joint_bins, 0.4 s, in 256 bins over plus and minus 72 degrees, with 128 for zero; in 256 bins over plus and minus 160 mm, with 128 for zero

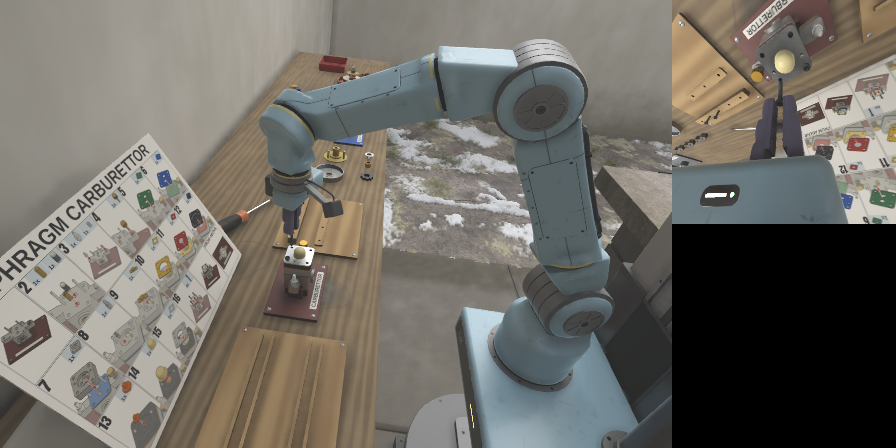R joints -11 24 -16 91 -14 77 -9, 569 -9 146, 1 0 -100, 34 94 0, 8. Torso joints 432. Camera 450 539 579, 5 -80 -60, -99 -13 8

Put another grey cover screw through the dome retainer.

128 128 128 128 128 127 129 19 128
